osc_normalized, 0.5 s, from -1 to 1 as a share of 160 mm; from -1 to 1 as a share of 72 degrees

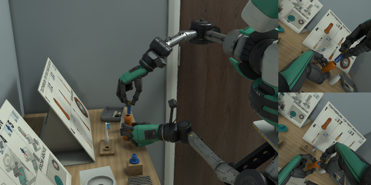R 508 -195 152, 5 -2 -100, 100 8 5, 6, tips 14 35 124, 24 54 126, 6 57 124, -10 43 56, -22 41 51. L 513 -197 54, 50 -84 -21, -86 -52 0, 20, tips 16 -27 124, 25 -62 125, 6 -63 125, -10 -40 61, -21 -40 56. Base. Camera 536 848 562, -6 -94 -34, -100 6 -1

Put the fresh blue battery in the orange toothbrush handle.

[0.050, -0.045, -0.048, 0.040, 0.030, 0.000, 1.00, 0.000, 0.000, 0.000, 0.000, 0.000, 0.000, 0.000, 0.000, 0.000, 0.000, 0.000, 0.000, 0.000, 0.000, 0.000, 0.000, 0.000, 0.000, 0.000, 0.000, 0.000, 0.89, 0.000, 0.000, 0.000, 0.000, 0.000, 0.000, 0.000, 0.000, 0.000, 0.001, -0.006, -0.021, -0.005, -0.005, -0.023, 0.000, 0.000, 0.000]
